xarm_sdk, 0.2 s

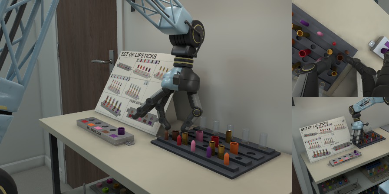R 636 30 62, -18 -3 -98, -46 89 6, 30, tips 0 -28 176, 30 124 157, 0 25 178, -30 124 157. Camera -8 -517 327, 67 71 -21, 73 -69 0
arm.set_servo_cartesian([635.9, 29.7, 62.1, 176.6, -10.0, -152.0])
arm.set_gripper_position(169)
arm.move_thumb(0.0, -28.3, 176.0)
arm.move_index(30.3, 124.4, 157.0)
arm.move_middle(0.0, 25.3, 177.8)
arm.move_ring(-30.3, 124.4, 157.1)

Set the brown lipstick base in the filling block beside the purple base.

arm.set_servo_cartesian([636.0, 29.8, 48.9, 176.6, -9.9, -152.0])
arm.set_gripper_position(158)
arm.move_thumb(0.0, -26.3, 176.0)
arm.move_index(30.3, 123.7, 157.9)
arm.move_middle(0.0, 24.3, 177.8)
arm.move_ring(-30.3, 124.1, 157.4)
